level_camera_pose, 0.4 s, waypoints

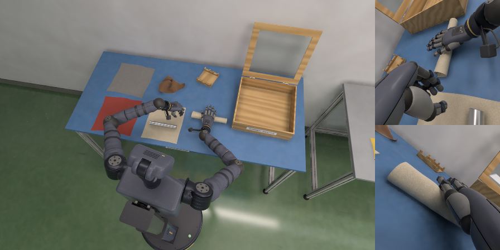R 87 1515 840, 10 88 46, 20 -47 86, 30, tips 55 104 75, 27 143 96, 4 153 102, -18 145 97, -40 123 85. L -114 1387 812, 0 100 0, -91 0 -41, 18, tips 15 -30 125, 21 -63 125, 4 -64 125, -13 -64 122, -27 -66 109. Base. Camera 2341, -3 88 47, 100 4 0
R522879460510588546520453586030t500500500i500500500m500500500r500500500l500500500 L471847453500600500409500459018t500500500i500500500m500500500r500500500l500500500 B500500500

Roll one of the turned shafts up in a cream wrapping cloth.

R523880466511589544520455587032t502498502 L472847453500600500409500459018i501501500r501500500
